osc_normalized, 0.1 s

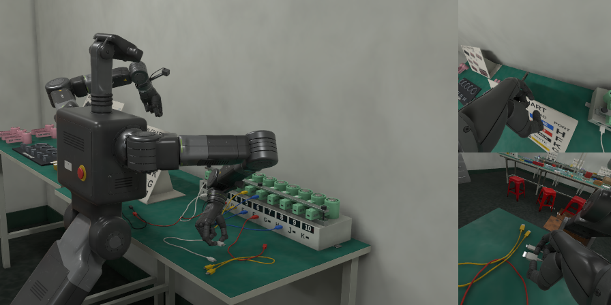R 277 -222 33, 6 -40 -91, -99 -15 0, 5, tips 18 33 106, 19 60 108, 7 45 64, -10 42 57, -22 41 52. L 473 427 321, 15 -26 -96, -65 -75 10, 13, tips 17 -27 107, 17 -67 108, 7 -43 74, -10 -40 66, -22 -40 59. Base. Camera -779 -1593 776, 60 76 -25, 78 -62 1

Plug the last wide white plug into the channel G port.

[-0.001, -0.001, 0.006, 0.000, 0.000, 0.000, 0.96, 0.000, 0.000, 0.000, 0.000, 0.000, 0.000, 0.000, 0.000, 0.000, 0.000, 0.000, 0.000, 0.000, 0.000, 0.000, 0.000, 0.000, 0.000, 0.000, 0.000, 0.000, 0.72, 0.000, 0.000, 0.000, 0.000, 0.000, 0.000, 0.000, 0.000, 0.000, 0.000, 0.000, 0.000, 0.000, 0.000, 0.000, 0.000, 0.000, 0.000]
